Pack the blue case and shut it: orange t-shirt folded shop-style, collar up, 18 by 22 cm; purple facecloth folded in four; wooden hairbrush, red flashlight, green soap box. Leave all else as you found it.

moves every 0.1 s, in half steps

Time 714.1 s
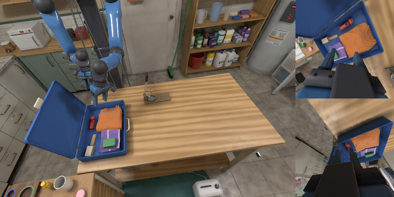C549 R385664423495592460599499486031e339642501 L417651379471594481550532581059e438624465

R469480510490506503500 L461456476502480512504
R464480506490506503500 L461454476504480511500
R458480503490508503500 L459452477507480512503
R454480503492508502500 L457452476505480513500
R451482502492506502500 L457452476504480511504
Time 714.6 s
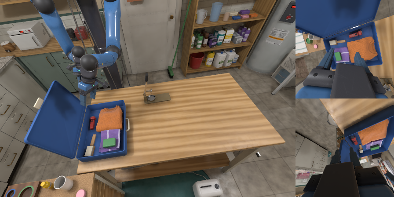C549 R375659425490587452598500480031e333642507 L406639372464591478529533590066e435618457

R452484500490506503500 L456454479504480511500
R453488499491506505500 L454456480505482513503
R458492499495506503500 L455460482506484510500
R461496497496504500500 L453462483507486508500
R464500497 L452464484507488508500
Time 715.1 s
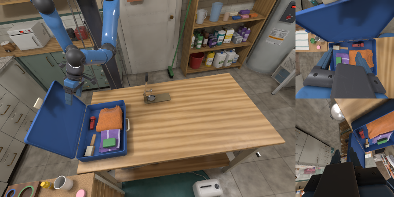C549 R362656424486584447597500475031e329642514 L393627366459588477510529595073e430610451

R466500496 L450466485508490507500
R466500496 L449468487508490507500
R466500496 L451468486508490507504
R469500497 L449468487508490507500
R469498499 L446470487508490507505
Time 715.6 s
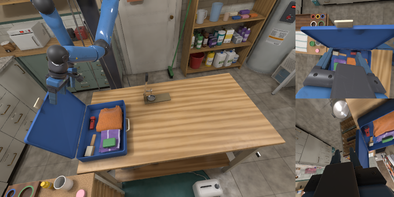C549 R353656423486584447597500475031e328641518 L379618362456587480498521598077e423600445

R469498499 L445472488508490507500
R470500496 L446474489508490507500
R470500496 L444476490508492507500
R474500499 L447478491507492505500
R486500499 L468486495504494503500
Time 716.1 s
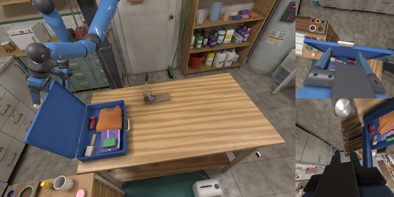C549 R346656422486584447597500475031e329640522 L365612359452586483490513599078e415588440

R496498500 L490494499
hold
hold
hold
hold
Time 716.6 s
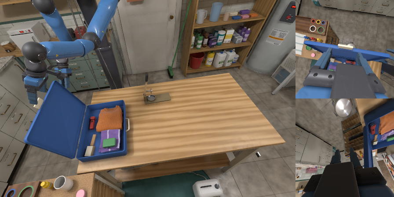C549 R344656422486584447597500475031e329640522 L363611359452586483488512598078e415587440

L490510499
L480520497
R500500500 L478520498501500502500
L481518499
L484518500
